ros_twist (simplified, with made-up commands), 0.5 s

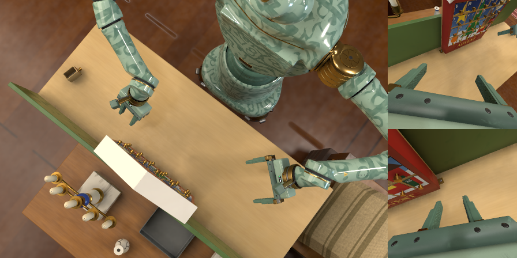R 587 -207 116, 55 -8 -83, -15 -99 0, 46. L 500 262 250, 53 -47 -70, -66 -75 0, 110. Base. Camera 569 84 1335, -8 -6 -100, -62 79 0

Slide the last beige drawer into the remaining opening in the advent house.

right_twist: {linear: {x: -0.030, y: -0.295, z: -0.019}, angular: {x: 0.00, y: -0.02, z: -0.26}}
right_gripper: {position: 0.046}
left_twist: {linear: {x: 0.000, y: 0.000, z: 0.000}, angular: {x: 0.00, y: 0.00, z: 0.00}}
left_gripper: {position: 0.110}
cmd_vel: {linear: {x: 0.000, y: 0.000}, angular: {z: 0.000}}
